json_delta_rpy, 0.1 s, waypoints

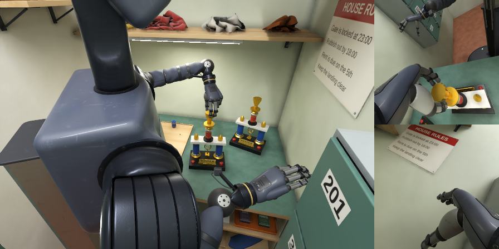R 468 -83 1138, 84 -2 -54, 54 -2 84, 96, tips 15 -12 123, 21 106 124, 4 106 125, -13 107 122, -28 104 102. L 422 404 1125, 0 0 -100, 2 100 0, 47, tips 16 -16 125, 24 -77 126, 6 -77 126, -10 -43 56, -22 -42 51. Base. Camera 78 -360 1602, 24 80 -55, 96 -29 -1

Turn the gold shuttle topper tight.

{"right": {"position": {"x": 0.6, "y": -0.1, "z": -0.6}, "rotation": {"roll": 0.1, "pitch": 0.3, "yaw": 0.1}, "thumb": {"thumb_x": 0.0, "thumb_y": 0.1, "thumb_z": 0.0}, "index": {"index_x": 0.0, "index_y": -0.1, "index_z": 0.0}, "middle": {"middle_x": 0.0, "middle_y": -0.1, "middle_z": 0.0}, "ring": {"ring_x": 0.0, "ring_y": -0.1, "ring_z": 0.0}, "little": {"little_x": 0.0, "little_y": -0.1, "little_z": 0.0}}, "left": {"position": {"x": 1.0, "y": 0.0, "z": -0.4}, "rotation": {"roll": 0.0, "pitch": 0.0, "yaw": 0.3}, "grip": 0.51, "thumb": {"thumb_x": -1.0, "thumb_y": 0.0, "thumb_z": 0.0}, "index": {"index_x": 0.0, "index_y": -1.8, "index_z": 0.0}, "middle": {"middle_x": 0.0, "middle_y": -1.5, "middle_z": -0.1}, "ring": {"ring_x": 0.0, "ring_y": 4.0, "ring_z": 4.0}, "little": {"little_x": 0.0, "little_y": 0.0, "little_z": 3.0}}, "base": {"forward": 0.1, "left": 0.6, "turn_left": 0.0}}
